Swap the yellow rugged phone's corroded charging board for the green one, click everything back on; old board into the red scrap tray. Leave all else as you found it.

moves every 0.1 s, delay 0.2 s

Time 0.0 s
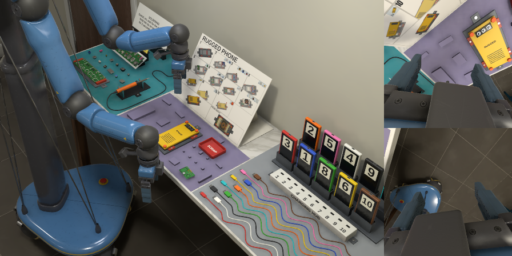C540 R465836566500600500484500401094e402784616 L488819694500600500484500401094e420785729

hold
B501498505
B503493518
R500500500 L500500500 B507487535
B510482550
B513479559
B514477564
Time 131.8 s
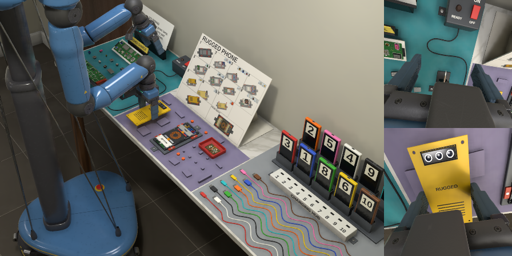C540 R457850687499600500560501420079e402792629 L459820762532594512561489421094e369791730

R534500465
R533500466
R530500470
R526501474
R519503481
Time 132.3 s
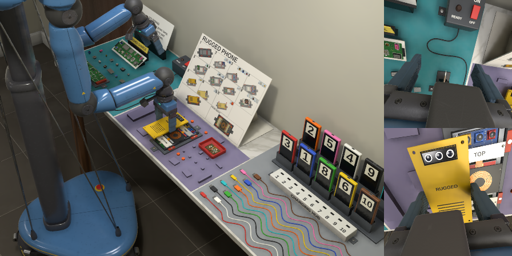C540 R475850668499600501560501420079e405792630 L459820762532594512561489421094e369791730

R511505489
R505504495
hold
hold
hold
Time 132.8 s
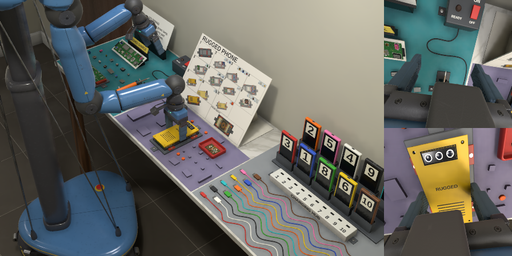C540 R484852658500600500560500420079e409792631 L459820762532594512561489421094e369791730

R500500500
R500502500
R500504500
R500506501
R500510500
R500514500
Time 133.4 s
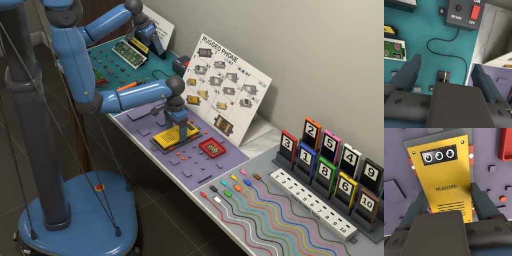C540 R484853658500600500560500420079e409792631 L459820762532594512561489421094e369791730

R500515500
R500513500
R500507500
R500502500
R500500500
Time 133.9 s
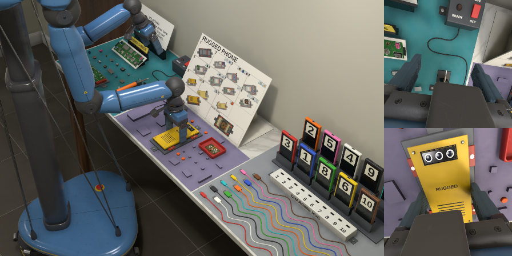C540 R484854658500600500560500420079e410791631 L458820762532594512560489421094e369791729

hold
hold
hold
R500500500500500500510
R500500500500500500509
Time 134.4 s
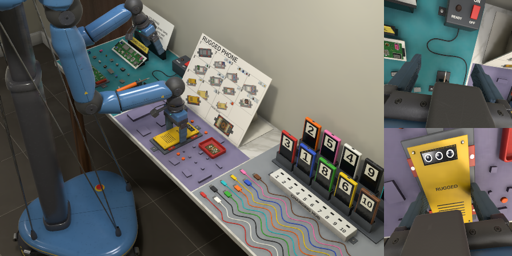C540 R484854658500600500560500420079e409792631 L458820762532594512561489421094e369791730

hold
hold
hold
hold
hold
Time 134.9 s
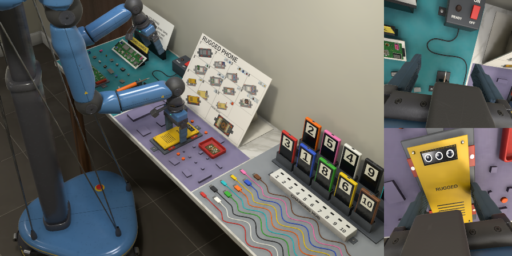C540 R484854658500600500560500420088e409792631 L459820762532594512561489421094e369791730

R500498500
R500495500
R500492500
R499491500
R500494500
hold
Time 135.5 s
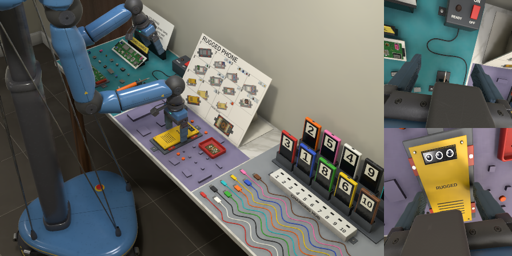C540 R484852658500600500560500420088e409792631 L459820762532594512561489421094e369791730

R500500500
hold
R500500499500500500460
R501498493500500500460
R501496486500500500460
R502497476
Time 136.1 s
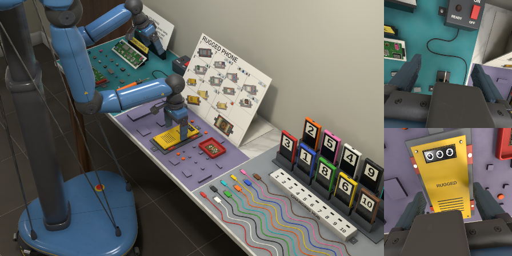C540 R484851658500600500560500420088e409792631 L459820762532594512561489421094e369791730

R503499468500500500460
R504500465500500500460
R504502467
R503506473
R502509480
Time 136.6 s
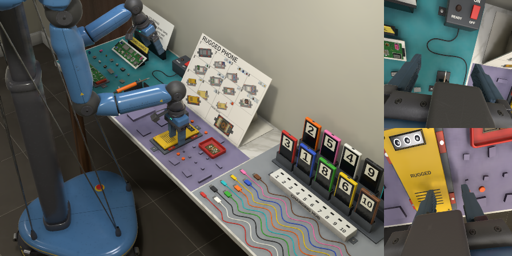C540 R485850644500600500560500420047e407792629 L459820762532594512561489421094e369791730

R501510489
R500509496
R500505500
R500502500
hold
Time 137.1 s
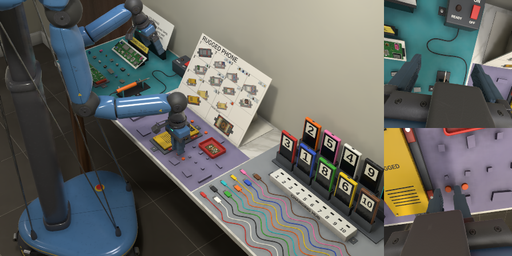C540 R486854635500600500560500420022e407792628 L459820762532594512561489421094e369791730

hold
R500504500
R501507500
R501507500
R500505500
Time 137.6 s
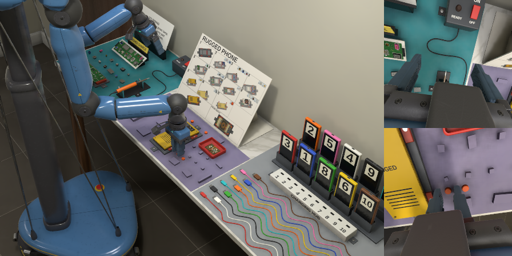C540 R486856635500600500560500420022e407792629 L459820762532594512561489421094e369791730

hold
R499501500
hold
hold
R500500500500500500478
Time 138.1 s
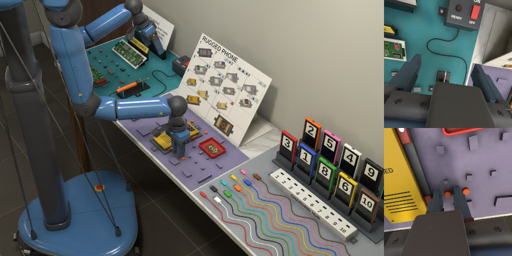C540 R486858635500600500560500420022e407792629 L459820762532594512561489421094e369791730

hold
hold
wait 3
R500497500
R498488501
R494479502
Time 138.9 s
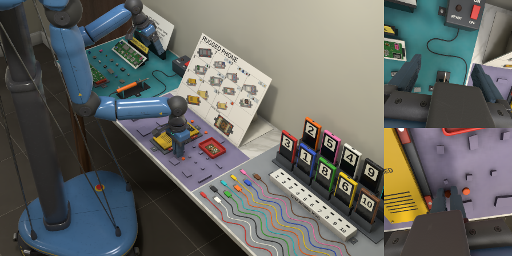C540 R486858635500600500560500420012e407792629 L459820762532594512561489421094e369791730

R482480507
R470486512
R471496511
R480503507
R491504504
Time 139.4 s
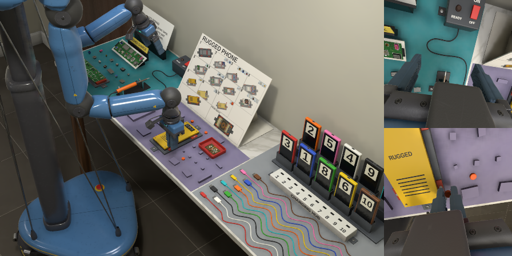C540 R479850638500600500560500420012e399792628 L459820762532594512561489421094e369791730

R498502501
hold
R500500500
hold
R499501500
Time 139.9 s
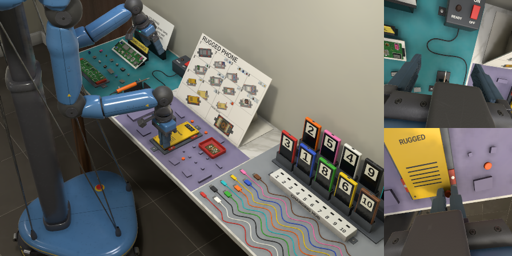C540 R474851640500600500560500420012e395792627 L459820762532594512561489421094e369791730

R499502500
R500504500
R500506500
R500510500
R500514500
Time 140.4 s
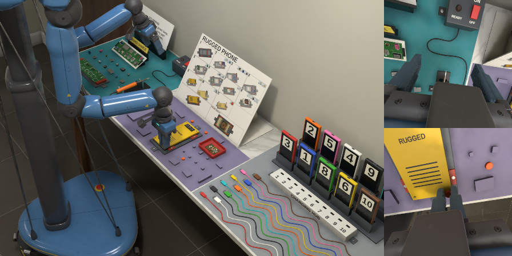C540 R473852640500600500560500420012e394792627 L459820762532594512561489421094e369791730

R500515500
R499513500
R499507500
R499501500
R499500500
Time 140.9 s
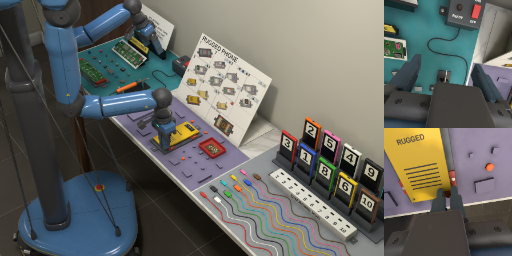C540 R474853640501600500560499420012e395792627 L458820763532594512560489421094e369791729

hold
R500499500
hold
R500499500500500500510
hold
